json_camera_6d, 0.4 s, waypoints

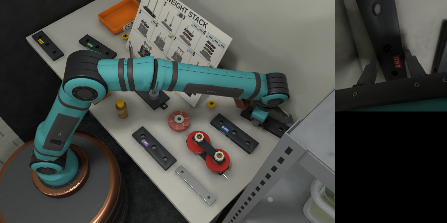R 340 22 1137, 9 40 91, -58 77 -28, 53. Camera 1001, 0 -52 -85
{"arm": {"position": [0.340, 0.022, 1.137], "rotation": [0.811, 0.502, -0.300, -0.579, 0.765, -0.282], "gripper": 0.053}}

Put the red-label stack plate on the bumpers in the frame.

{"arm": {"position": [0.340, 0.028, 1.131], "rotation": [0.836, 0.467, -0.288, -0.541, 0.787, -0.297], "gripper": 0.044}}
